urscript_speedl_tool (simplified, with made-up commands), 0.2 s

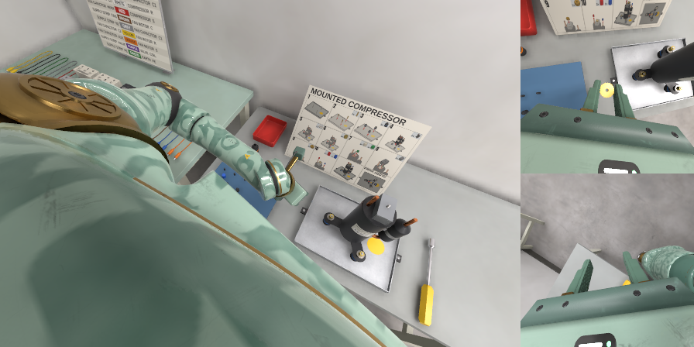R 579 427 -209, 9 93 -36, -96 -1 -28, 55. L 106 552 281, 41 85 33, 63 0 -78, 24. Base. Head 44 59. Camera 747, 0 86 51, 100 0 0

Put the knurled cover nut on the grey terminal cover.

right: speedl(in_tool([0.000, 0.000, 0.000, 0.00, 0.00, 0.00]), a=5)
right: rq_move(128)
left: speedl(in_tool([0.115, 0.198, -0.079, -0.09, -0.01, 0.15]), a=5)
left: rq_move(254)
set_base([0.000, 0.000, 0.00])
set_head([0.00, 0.00])
